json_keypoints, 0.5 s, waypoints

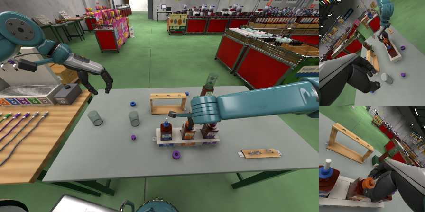R 475 -63 940, 0 0 -100, 99 -17 0, 29, tips 15 25 124, 24 68 125, 7 68 125. L 440 310 1092, -1 0 -100, -57 82 0, 26, tips 15 -26 125, 23 -67 125, 6 -67 125. Base. Head 12 45. Camera 158 17 1340, 70 15 -70, 21 -98 0
{"right": {"points": [474.9, -62.9, 1060.4, 451.2, -58.7, 940.4, 499.0, -67.1, 940.4], "thumb": [15.4, 24.6, 124.0], "index": [24.2, 68.4, 124.9], "middle": [6.6, 67.9, 125.4]}, "left": {"points": [441.2, 310.0, 1212.3, 427.4, 328.7, 1092.4, 453.5, 291.2, 1092.2], "thumb": [14.9, -26.4, 124.8], "index": [23.3, -66.9, 124.9], "middle": [6.1, -67.1, 125.2]}, "base": [0.0, 0.0, 0.000], "head": [0.210, 0.778]}

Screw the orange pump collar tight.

{"right": {"points": [474.7, -62.4, 1060.6, 459.1, -57.1, 940.5, 490.8, -69.0, 940.7], "thumb": [15.9, 32.1, 122.4], "index": [23.7, 64.9, 123.9], "middle": [6.1, 63.9, 124.0]}, "left": {"points": [441.2, 309.8, 1212.6, 427.4, 328.4, 1092.7, 453.5, 291.0, 1092.6], "thumb": [14.8, -26.5, 124.8], "middle": [6.1, -67.0, 124.8]}, "base": [0.1, 0.0, 0.000]}
